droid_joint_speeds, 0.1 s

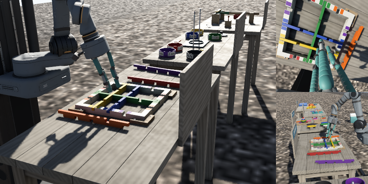R joints -44 77 2 128 12 47 -125, 473 8 78, 31 11 -94, 86 -46 23, 32. Torso joints 618. Base. Camera 1056 -982 492, -40 84 -36, 91 42 -2

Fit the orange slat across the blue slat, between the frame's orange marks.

[0.22, 0.17, 0.16, -0.08, 0.26, -0.53, 1.24, 0.75, 0.000, 0.000, 0.000, 0.00]
